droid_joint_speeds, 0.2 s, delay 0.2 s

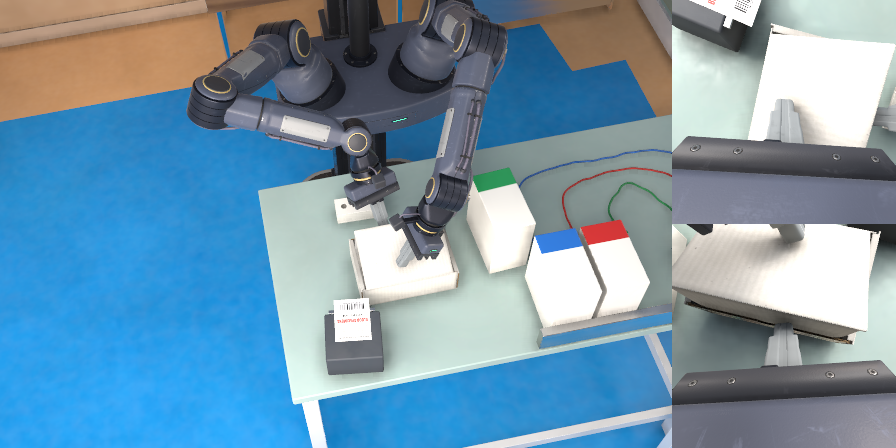R joints 23 59 56 115 72 -56 75, 501 -48 88, 49 17 -85, 32 -95 0, 0. L joints -14 61 1 64 4 50 111, 611 -28 101, 7 -42 -91, -99 -16 0, 0. Torso joints 578. Base. Camera 1555 -245 1659, -57 5 -82, 17 98 -6

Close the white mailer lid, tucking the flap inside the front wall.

[0.00, -0.02, 0.01, 0.04, 0.00, -0.01, 0.04, 1.00, 0.00, -0.01, 0.00, 0.02, 0.00, -0.01, 0.00, 1.00, 0.000, 0.000, 0.000, 0.00]
